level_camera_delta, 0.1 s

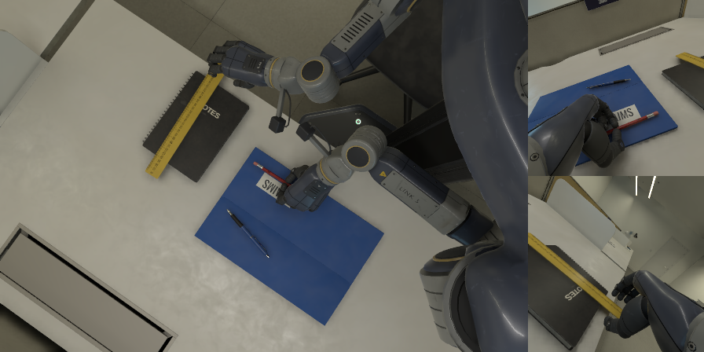R -82 896 299, -39 91 14, -84 -42 34, 39, tips 15 19 124, 21 73 125, 4 73 126, -12 74 122, -28 75 109. L 48 939 66, -31 93 18, 51 0 86, 0, tips 18 -35 106, 19 -52 108, 6 -44 68, -9 -40 61, -21 -40 55. Camera 943, 0 100 9, 100 0 0

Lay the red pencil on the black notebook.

R500485523504500506498t500502500i500500500m500500500r500499500l500500499 L500501500t500497499i501504498m500500498r499500497l500500499
